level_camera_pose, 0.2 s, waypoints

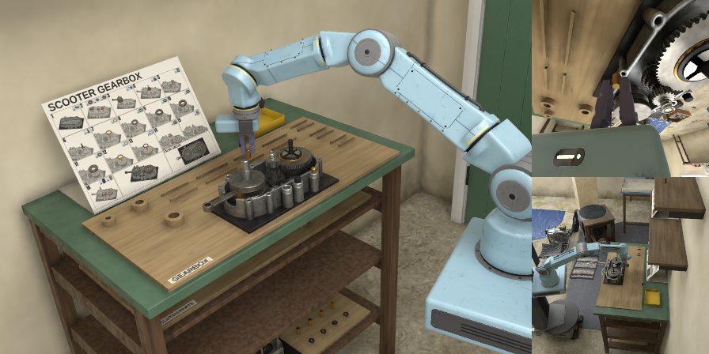R -96 731 1424, 0 100 0, 100 0 -9, 10. Camera 847, -4 50 87, 100 8 0
R476683606500600500600500491010

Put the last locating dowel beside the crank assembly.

R469684597500600500600500494006
